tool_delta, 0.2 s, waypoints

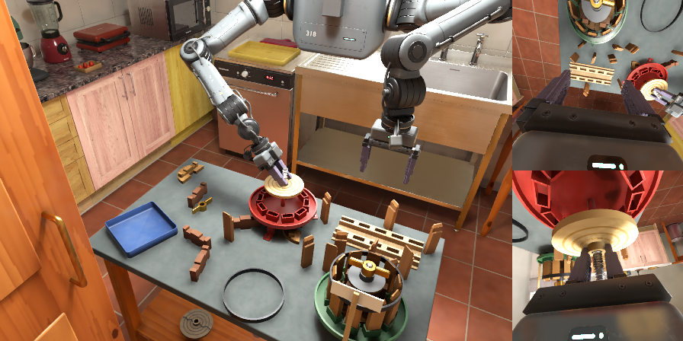R 97 757 1023, 59 74 -31, 47 0 88, 28. L 315 536 759, 0 100 0, -88 0 48, 94. Base. Camera 1731, 0 58 82, 100 0 0

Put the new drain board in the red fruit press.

R542500547500500500472 L500500499500500499500 B500500500
